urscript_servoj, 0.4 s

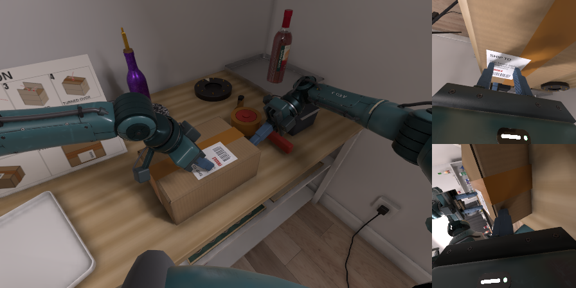R joints 69 45 -79 55 -40 94 -15, 494 -235 833, -31 83 -47, 16 -45 -88, 0. L joints 89 22 -97 104 78 -49 16, 443 -78 861, 19 -53 -83, 94 34 0, 42. Torso joints 303. Base. Head -15 44. Camera 108 -21 1235, 70 -19 -69, -26 -97 0
servoj([1.1995, 0.7930, -1.3832, 0.9671, -0.6908, 1.6340, -0.2654]) # right
rq_move(255) # right
servoj([1.5571, 0.3769, -1.7004, 1.8135, 1.3686, -0.8609, 0.2852]) # left
rq_move(159) # left
set_torso([0.303])
set_base([0.000, 0.000, 0.0000])
set_head([-0.2624, 0.7667])

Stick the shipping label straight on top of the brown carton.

servoj([1.1956, 0.7906, -1.3854, 0.9760, -0.6909, 1.6242, -0.2617]) # right
servoj([1.5346, 0.2137, -1.6832, 1.6329, 1.3698, -0.8682, 0.2731]) # left
set_base([0.000, 0.000, 0.0002])
